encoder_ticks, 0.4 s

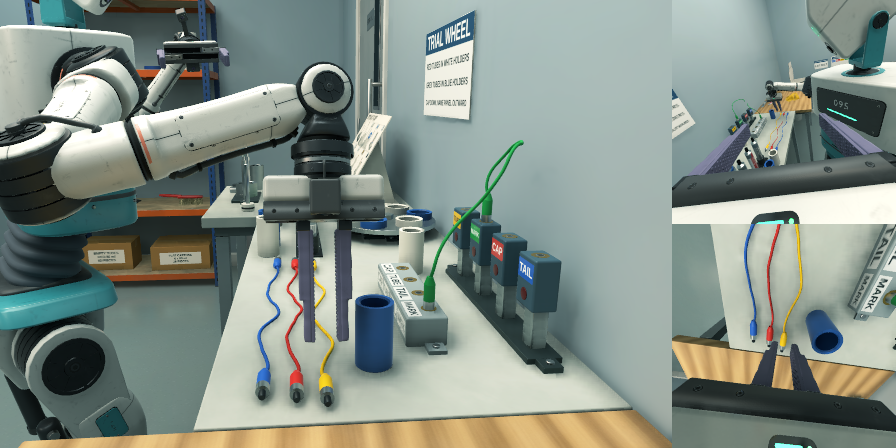R joints -61 49 78 109 -123 110 -79, 99 -674 66, -19 -24 -95, 78 -62 0, 24. L joints 62 30 -23 100 -47 90 -40, 349 46 395, -41 -88 -22, -90 43 -5, 128. Torso joints 388. Camera -242 -1059 306, 66 71 -23, 73 -68 0
1352,2604,2933,3292,653,3298,1149,24,2759,2393,1786,3181,1514,3068,1598,128,388

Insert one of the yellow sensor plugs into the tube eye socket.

1371,2594,2912,3289,636,3290,1145,24,2757,2393,1786,3182,1514,3068,1596,128,389
